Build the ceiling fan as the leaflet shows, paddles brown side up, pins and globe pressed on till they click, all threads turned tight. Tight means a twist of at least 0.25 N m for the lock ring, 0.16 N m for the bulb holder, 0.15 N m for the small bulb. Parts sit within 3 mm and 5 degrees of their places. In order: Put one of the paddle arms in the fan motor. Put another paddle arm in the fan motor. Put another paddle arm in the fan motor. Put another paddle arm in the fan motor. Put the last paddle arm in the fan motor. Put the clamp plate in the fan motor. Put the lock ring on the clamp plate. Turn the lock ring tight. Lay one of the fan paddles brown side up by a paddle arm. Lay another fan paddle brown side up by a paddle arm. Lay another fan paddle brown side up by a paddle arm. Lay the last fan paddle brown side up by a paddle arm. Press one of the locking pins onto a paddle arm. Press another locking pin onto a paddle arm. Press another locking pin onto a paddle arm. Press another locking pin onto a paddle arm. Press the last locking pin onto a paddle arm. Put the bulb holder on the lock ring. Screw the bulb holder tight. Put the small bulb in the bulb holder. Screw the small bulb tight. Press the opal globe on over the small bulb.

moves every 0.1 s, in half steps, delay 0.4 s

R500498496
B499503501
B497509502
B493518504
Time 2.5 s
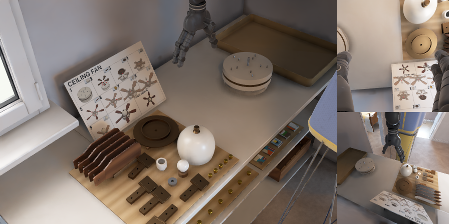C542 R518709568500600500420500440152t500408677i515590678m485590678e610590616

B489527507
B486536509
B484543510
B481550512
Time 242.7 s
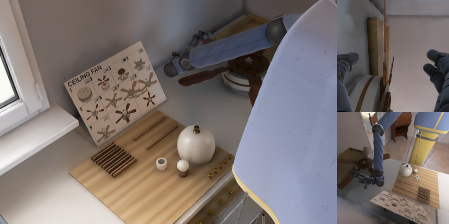C542 R533765663559510580509401505125t500425676i515573678m485572678e599691572

Rt500508500i500488500m500488500
Rt500509500i500488498m500488496
Rt500509500i500488492m500488491
Rt500510500i500488487m500487485
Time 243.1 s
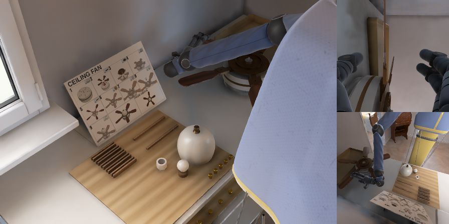C542 R533765663559510580509401505104t500432677i515559678m485558678e599691572

Rt500509500i500488485m500488486
Rt500511496i500489490m500489491
Rt500512489i500490494m500490496
Rt500512485i500491498m500490499
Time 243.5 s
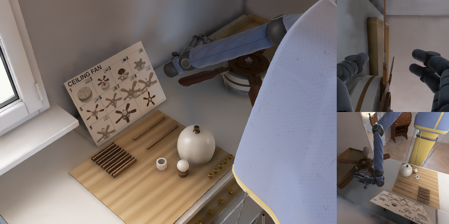C542 R533765663559510580509401505077t500443677i515543673m485542672e599691572

Rt500512486m500494499
Rt500510492i500495500m500495500
Rt500508496i500495500m500496500
Rt500506499i500495500
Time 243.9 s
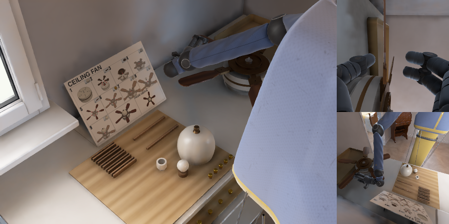C542 R533765663559510580509401505049t500457670i515529661m485528660e599691572

Rt500505500
Rt500508500
Rt500505500
Rt500505500
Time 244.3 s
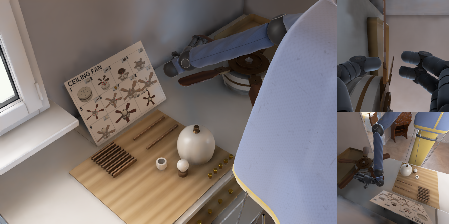C542 R533765663559510580509401505030t500470658i515523660m485522660e599691572

Rt500503498i500496498m500496498
Rt500501500i500501500m500499500
Ri500501500
Rm500502501
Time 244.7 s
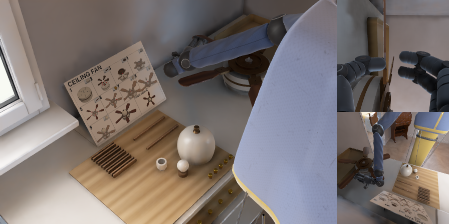C542 R533765663559510580509401505021t500476658i515520660m485520660e599691572

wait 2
R500474496
R499448494
R501418484496498502500
R503402466492496505500
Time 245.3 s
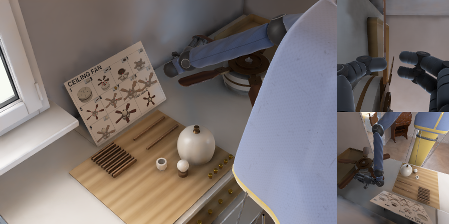C542 R533765663559510580509401505019t500478659i515520660m485520660e599691572

R510418431485494509500e585500511
R513446398479492514500e598530491
R518484382475490516500
R517514376473488516500
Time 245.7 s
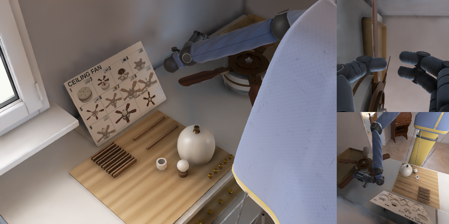C542 R532755661558511581510401507019t500478659i515520660m485520660e605686576

R517534374471488517500
R515538374471490515500
R517540376471490515500
R517542374471488515500
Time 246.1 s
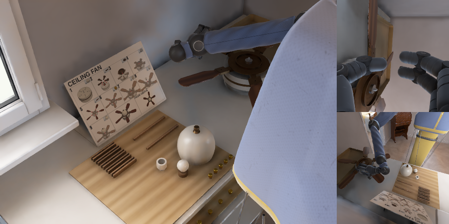C542 R535744642550530581519405523019t500478659i515520660m485520660e627690576

R519542374471488513500
R517540376469488511500
R517540378469488511500
R516540380471488511500
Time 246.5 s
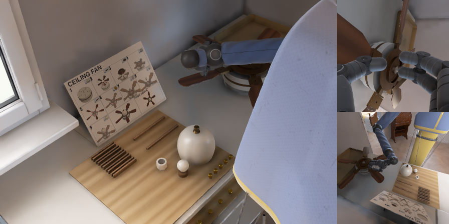C542 R538752616537553576528415546019t500478659i515520660m485520660e643706564

R516538384471488511500
R516538386471488509500
R516540382469488509500
R518540380468488507500
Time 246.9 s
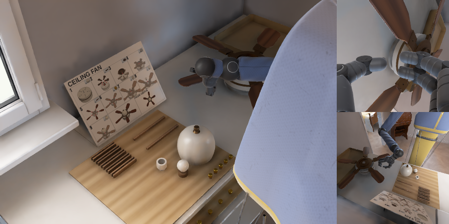C542 R542762588524573564530432567019t500478659i515520660m485520660e656722546

R517540378468488507500
R516540380468488507500
R515542378468488505500
R516540380468488503500
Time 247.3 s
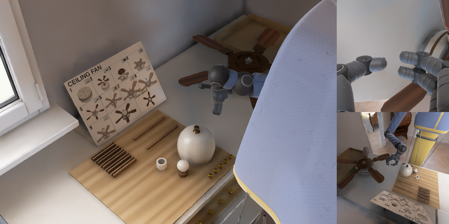C542 R545770566514586549527449582019t500478659i515520660m485520660e664738522

R516540384468488503500
R515536394472490502500
R511530419478492502500
R506524451486494501500
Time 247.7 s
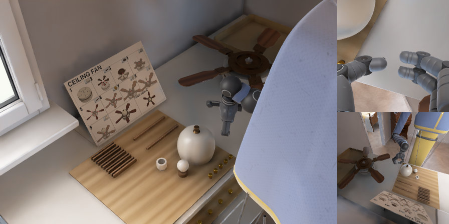C542 R549781536504597524520476595019t500478659i515520660m485520660e667751490

R502514476
R499504492
R500498498500500498500
hold
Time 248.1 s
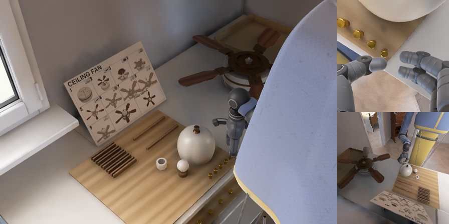C542 R552788515500600504513496599019t500478659i515520660m485520660e665756461

hold
R498506496
R498518498
R498522498
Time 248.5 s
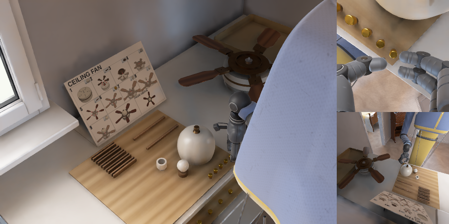C542 R553791511500600500511500599019t500478659i515520660m485520660e665757457

R498520498
R500510498
R500502498
hold
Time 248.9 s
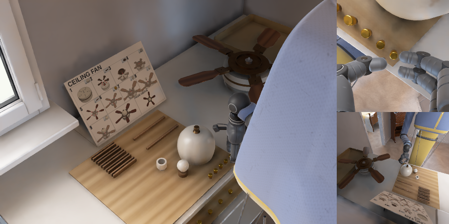C542 R553793511501600500511500599019t500478659i515520660m485520660e664757456

R500498496t500506500i500496500m500495500
hold
Ri500495500m500495500
Rt500503500i500495500m500495500
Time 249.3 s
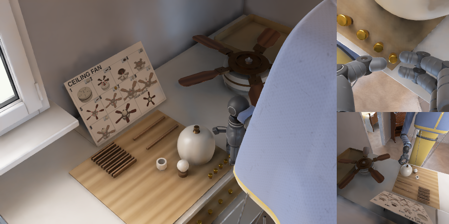C542 R552796511501600500511500599019t500478659i515520660m485520660e664757455

Rt500503500i500495500m500495500
Rt500498500i500501500m500495500
Ri500501500m500495500
Rm500495500
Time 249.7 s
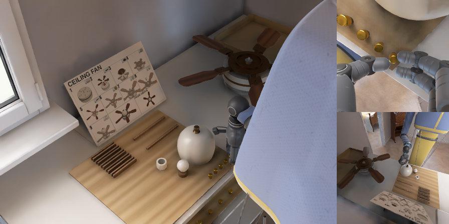C542 R552796511501600500511500599009t500484659i515516660m485515660e664757455

Rt500503499i500497499m500500499
Rt500505498i500496498m500500498
Rt500505500i500495500m500499500
Rt500501500i500499500m500499501
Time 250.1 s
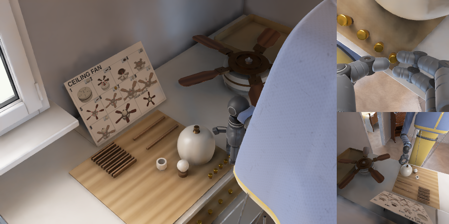C542 R553796511501600500511500599008t500483659i515516660m485509660e664757455

Rt500502499i500497499m500498500
Rt500504497i500496497m500497498
hold
Rt500505497i500494497m500497499
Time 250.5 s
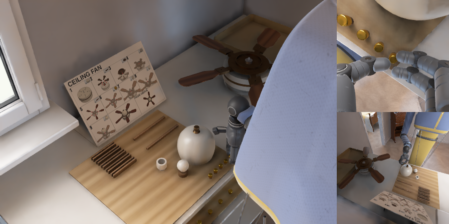C542 R552796511501600500511500599005t500485659i515515661m485508659e664757455

hold
hold
hold
hold
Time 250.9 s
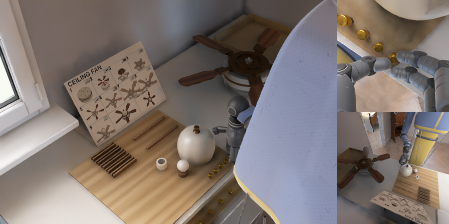C542 R553796511501600500511500599003t500485658i515515660m485506658e664757455

R498500498
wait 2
R500480498
R498458500502500500500
R492440519508498501500
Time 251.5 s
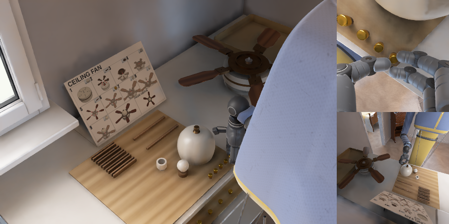C542 R552796511501600500511500599002t500485658i515515660m485504658e664757455

R484432544514494503500
R474448569524490502500
R468470589532488501500
R467482599534486501500
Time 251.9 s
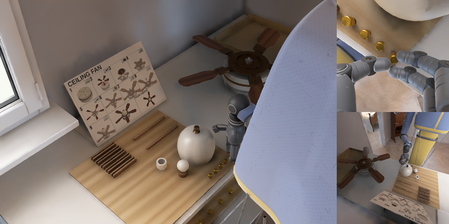C542 R552792511500600500511500599002t500485658i515516661m485504658e664757457

R466484597534488499500
R466482595536490497500
R464482595536492495500e499450629
R464482597534494493500e481458604
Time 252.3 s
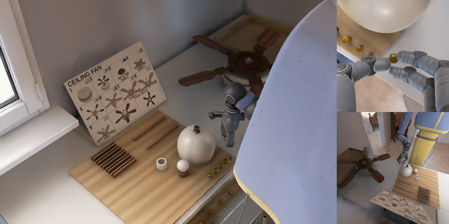C542 R547781526499598518505482598002t500485658i515516661m485504658e666754478

R466484591529496491500e470462591
R468484589527498490500e464456595
R469486583523500490500e464450594
R478488566517500492500e473454577
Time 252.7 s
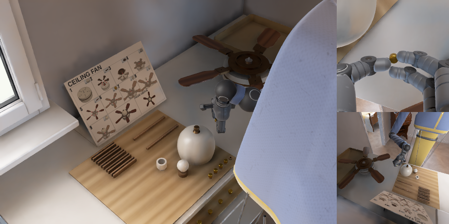C542 R540778549500590544496456590002t500485658i515516661m485504658e666743510

R485490539510500497500e484470546
R493494517504500500500
hold
R500496496500500500500
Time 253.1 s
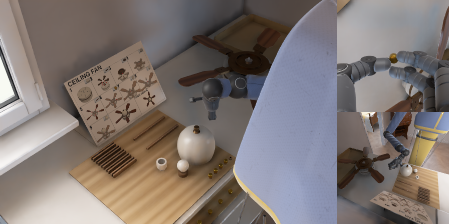C542 R534775567505580560491440580002t500485658i515516661m485504658e658733533

hold
R500498498 B500501499
B497505496
B492512489
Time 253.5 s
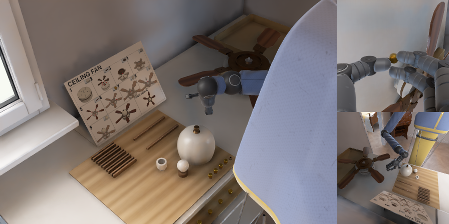C542 R531774576507575566490435575002t500485658i515516661m485504658e655728539

B486520481
B480529475
B475537468
Rt500504498i500492496 B472543462
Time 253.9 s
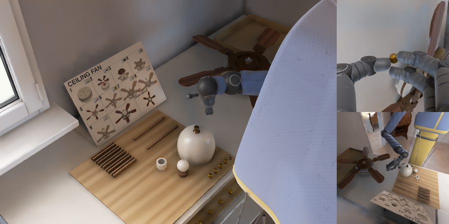C542 R531774575508575565490435576002t500485658i515516661m485504658e655728538

B469548458
B466552454
B465555452
B464556451
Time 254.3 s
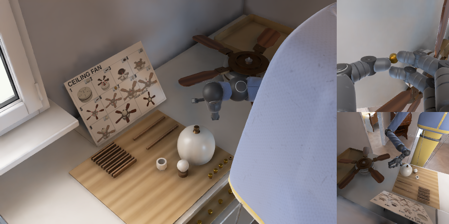C542 R538774567512575565495435576002t500485658i515516661m485504658e660728519

B465555452
B465554452
B467550456
B471545460
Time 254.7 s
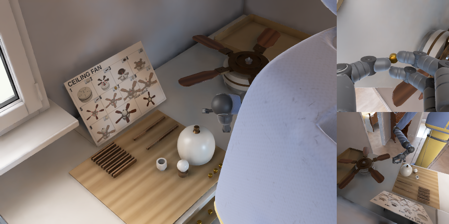C542 R552774546521575562506435576002t500485659i515515661m485504658e665728484

B474540465
B478533471
B483525478
B489516486
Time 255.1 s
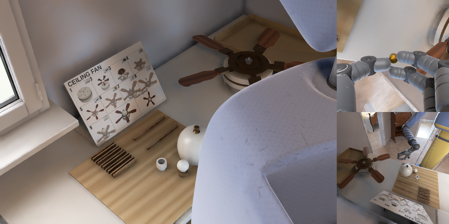C542 R562774524530575559517435574002t500485659i515515661m485504658e665728446

B495508494
hold
hold
hold
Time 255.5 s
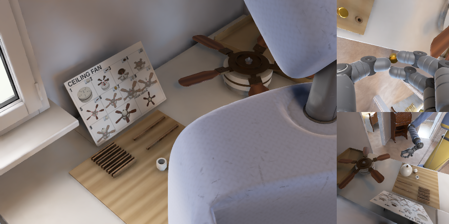C542 R566774509535575556524435572002t500485659i515515661m485504658e662728423

hold
R499486512498500500500
R503478536494500503500
R510474567488500503500
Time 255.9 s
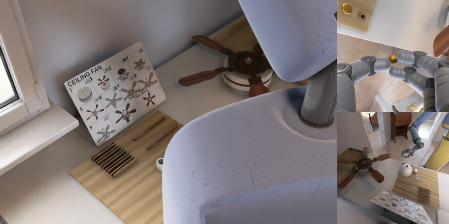C542 R567774508536575555525435572002t500485659i515515661m485504658e662728420

R514472595482500504500
R518470613480502506500
R518468619480502506500
R519466623480500504500
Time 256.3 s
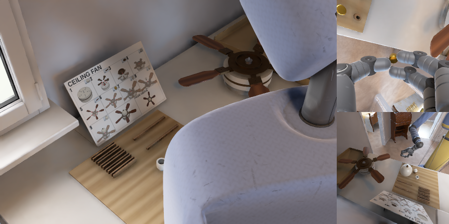C542 R567772512535577553525437574002t500485659i515515661m485504658e659731418

R521466625480500504500
R521464625480500506500
R519464623480500506500
R517464621480500504500
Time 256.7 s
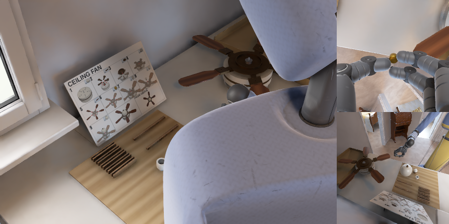C542 R571767535532586540529451582002t500485659i515515661m485504658e634743415

R516464619482500504500
R516466611484500505500
R517468601484500505500
R515472597484500505500
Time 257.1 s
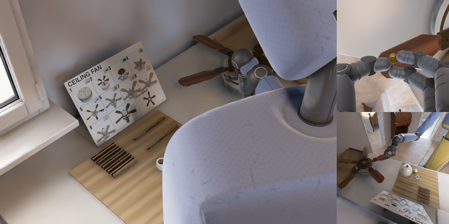C542 R576761562527593524531468589002t500485659i515515661m485504658e610738433

R514478591486500503500
R514492573490500503500
R512510541
R509518513500500500500
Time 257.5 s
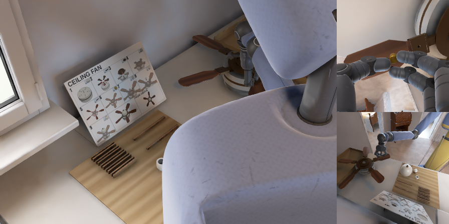C542 R580756586523597509532483593002t500485659i515515661m485504658e598719456

R504508500
R500498498
hold
hold
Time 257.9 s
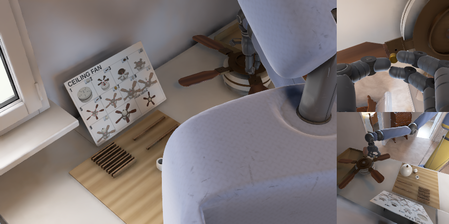C542 R583756601521598500533493594002t500485659i515515661m485504658e594699472

R502504498
R504510498
R506512497
R506512497502498500500
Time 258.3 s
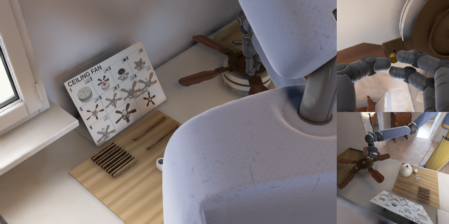C542 R583757602521598500533493594002t500485659i515515661m485504658e594699473

R506512497
R506512497
R506510499
R506512497
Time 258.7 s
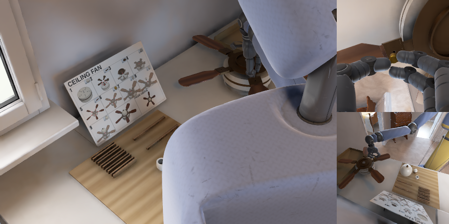C542 R584760602521598500533492594002t500485659i515515661m485504658e594699473

R506512497
R506514497
R504510498502500500500
R504508498
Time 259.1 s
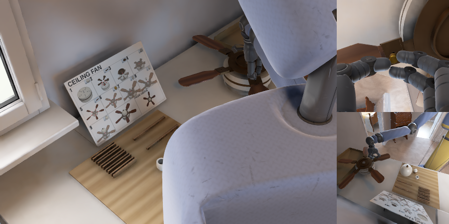C542 R586764602521598501532492594002t500485659i515515661m485504658e595700472

hold
Rt500504499i500492495
hold
hold
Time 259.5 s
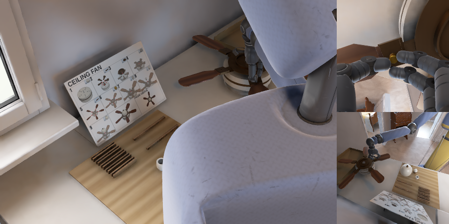C542 R587767602521598502532492594002t500485659i515515661m485504658e596700472

hold
hold
R499494494
hold
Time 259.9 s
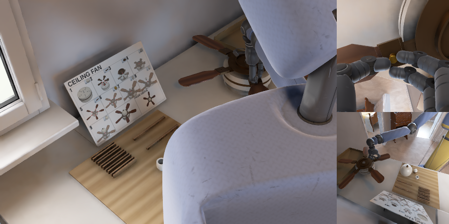C542 R588768602521598502532491594002t500485659i515515660m485504658e596700472

hold
hold
R498498498
R500502498
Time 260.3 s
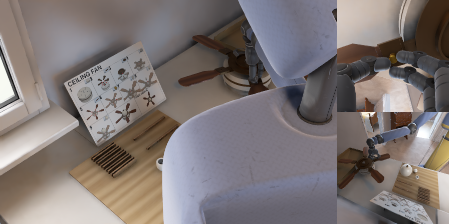C542 R588768602521598502532491594002t500485659i515515660m485504658e596701472

R500504496
R500502496
R500500496
hold
hold
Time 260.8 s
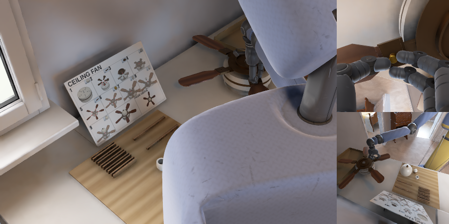C542 R588768602521598502532491594002t500485659i515515660m485504658e596700472

R500500496504500500500t500507496i500491496m500498499
R499500492506498499500t500515491i500485492m500492495
R499502492506498499500t500523484i500479487m500486490
R499506492t500524482i500476485m500486490
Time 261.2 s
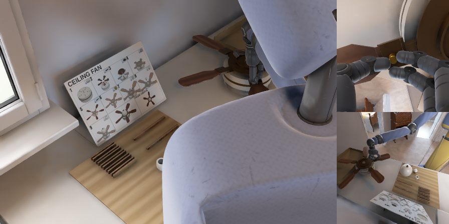C542 R588769602521598502532491594002t500485659i515515660m485504658e597701472

R501508494502500500500t500524482i500474484m500488492
R502512496t500524483i500473484m500489493
R504514496m500489493
R504516496
